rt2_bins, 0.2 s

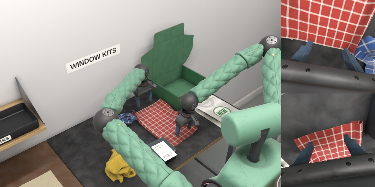R 542 -161 67, 10 1 -100, -1 100 0, 80. L 868 -155 66, -12 0 -99, -1 100 0, 80. Base. Camera -289 776 1223, 63 -50 -59, -62 -78 -2

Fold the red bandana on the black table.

0 128 126 123 127 129 128 76 127 125 123 128 126 128 76 128 128 128
